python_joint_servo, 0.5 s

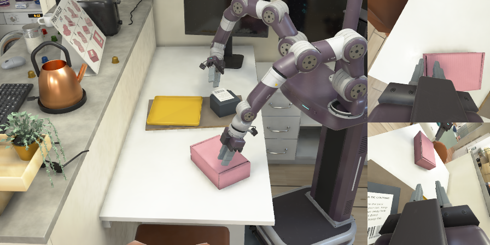R joints 61 38 37 81 -128 -78 -44, 349 -356 207, 45 78 -43, 56 13 82, 35. L joints -10 13 73 56 -1 16 8, 518 111 138, 37 -7 -93, -6 -100 5, 26. Torso joints 716. Base. Camera 1055 1250 1164, -27 -79 -56, -93 35 -5
right.servo_j([1.057, 0.672, 0.648, 1.407, -2.226, -1.362, -0.767])
right.gripper.move(0.035)
left.servo_j([-0.182, 0.223, 1.268, 0.985, -0.014, 0.287, 0.147])
left.gripper.move(0.026)
torso.move(0.716)
base.move(0.000, 0.000, 0.000)

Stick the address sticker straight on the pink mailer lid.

right.servo_j([1.127, 0.894, 0.517, 1.106, -2.471, -1.543, -1.001])
left.servo_j([-0.158, 0.259, 1.207, 0.976, -0.030, 0.414, 0.324])
